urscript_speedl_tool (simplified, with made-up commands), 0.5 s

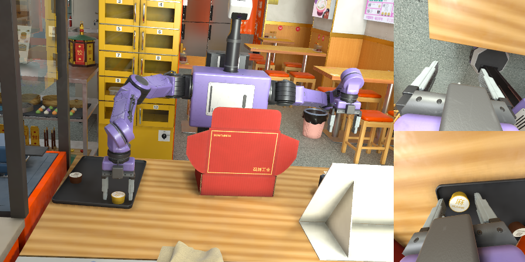R -200 622 1147, 0 100 0, -100 0 -10, 68. L 641 486 1591, 1 100 0, -100 1 -4, 94. Base. Camera 650, 3 32 95, 100 -8 0

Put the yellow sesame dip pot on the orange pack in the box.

right: speedl(in_tool([0.000, 0.000, 0.000, 0.00, 0.00, 0.00]), a=5)
right: rq_move(155)
left: speedl(in_tool([0.000, 0.000, 0.000, 0.00, 0.00, 0.00]), a=5)
left: rq_move(1)
set_base([0.000, 0.000, 0.000])
